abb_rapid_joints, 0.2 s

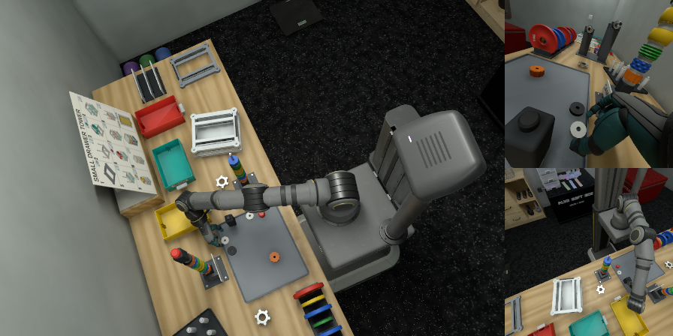R joints 17 81 -22 44 55 91 -106, 496 -106 781, -39 13 -91, 32 95 0, 29, tips 13 11 104, 13 68 106, 6 37 62. Torso joints 557. Base. Camera 290 330 2268, -1 -40 -92, -91 38 -16
MoveAbsJ [16.7,81.3,-22.1,44.3,55.2,90.9,-106.1], vmax, fine, tool0;
g_MoveTo 29.2;
Set_thumb [12.8,10.6,104.4];
Set_index [13.1,67.9,105.5];
Set_middle [5.5,36.9,62.1];
Set_torso [556.7];
Set_base [0.0,0.0,0.0];

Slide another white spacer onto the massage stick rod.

MoveAbsJ [16.3,81.3,-21.9,45.1,55.3,90.2,-106.4], vmax, fine, tool0;
g_MoveTo 26.2;
Set_thumb [12.8,13.6,104.4];
Set_index [13.1,64.9,105.5];
Set_middle [5.5,36.9,62.2];
Set_base [0.2,0.1,0.0];
